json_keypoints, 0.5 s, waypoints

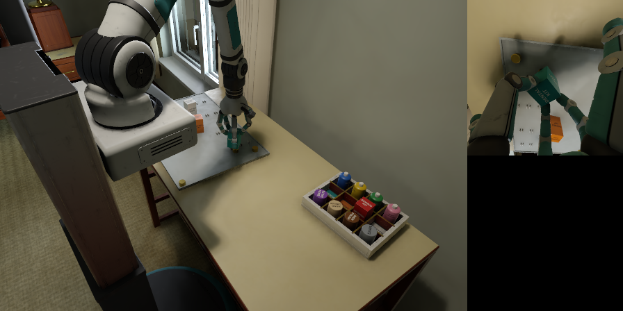R 480 161 117, 0 1 -100, -57 82 1, 42, tips 0 -30 148, 112 -37 129, 16 24 148, -16 24 148, -116 -38 126. Base. Camera -123 -594 799, 48 60 -64, 78 -62 0
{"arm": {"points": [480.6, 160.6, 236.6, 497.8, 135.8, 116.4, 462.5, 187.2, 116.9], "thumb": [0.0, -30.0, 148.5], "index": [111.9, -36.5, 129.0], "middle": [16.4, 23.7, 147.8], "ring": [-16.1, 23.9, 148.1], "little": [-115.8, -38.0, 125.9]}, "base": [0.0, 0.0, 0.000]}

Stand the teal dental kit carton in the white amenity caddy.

{"arm": {"points": [518.2, 17.8, 262.4, 526.4, -4.2, 142.4, 510.0, 40.2, 142.4], "thumb": [0.0, -15.7, 142.4], "index": [111.3, -36.4, 128.7], "middle": [13.4, 14.1, 144.2], "ring": [-13.2, 14.7, 145.0], "little": [-115.3, -37.9, 126.4]}, "base": [-0.1, 0.0, 0.000]}
